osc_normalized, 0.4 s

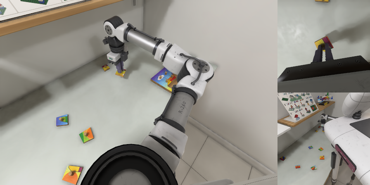R 772 -7 72, 0 0 -100, 78 -63 0, 11. Base. Camera 245 -14 508, 62 -11 -77, -18 -98 0

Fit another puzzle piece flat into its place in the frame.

[-0.040, -0.601, -0.003, -0.002, 0.001, 0.458, 1.00, 0.000, 0.000, 0.000]
